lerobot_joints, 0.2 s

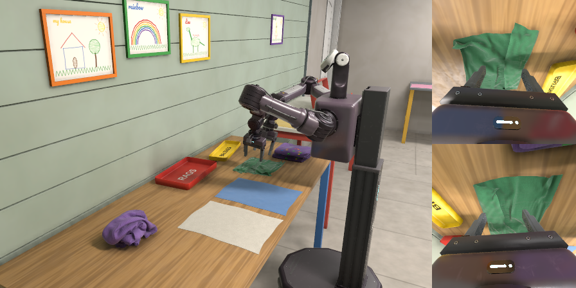R joints 110 39 -109 117 -63 6 79, 444 -74 855, 13 22 -97, -99 1 -13, 80. L joints 119 30 -119 117 -53 9 86, 443 42 856, 13 -23 -97, 99 1 13, 80. Torso joints 611. Base. Camera -280 1641 1486, 49 -82 -31, -86 -51 0
{"right_j1.pos": 109.8, "right_j2.pos": 38.9, "right_j3.pos": -109.3, "right_j4.pos": 117.4, "right_j5.pos": -62.9, "right_j6.pos": 5.7, "right_j7.pos": 78.9, "right_grip.pos": 73, "left_j1.pos": 118.8, "left_j2.pos": 30.0, "left_j3.pos": -119.2, "left_j4.pos": 116.7, "left_j5.pos": -52.6, "left_j6.pos": 9.2, "left_j7.pos": 86.1, "left_grip.pos": 73, "t1.pos": 611.1, "forward.pos": 0.0, "left.pos": 0.0, "turn_left.pos": 0.0}

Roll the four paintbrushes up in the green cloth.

{"right_j1.pos": 108.4, "right_j2.pos": 36.6, "right_j3.pos": -108.8, "right_j4.pos": 107.5, "right_j5.pos": -62.9, "right_j6.pos": 13.7, "right_j7.pos": 72.9, "right_grip.pos": 73, "left_j1.pos": 116.7, "left_j2.pos": 28.8, "left_j3.pos": -119.0, "left_j4.pos": 107.2, "left_j5.pos": -52.3, "left_j6.pos": 17.6, "left_j7.pos": 80.4, "left_grip.pos": 73, "t1.pos": 611.2, "forward.pos": 0.0, "left.pos": 0.0, "turn_left.pos": 0.0}
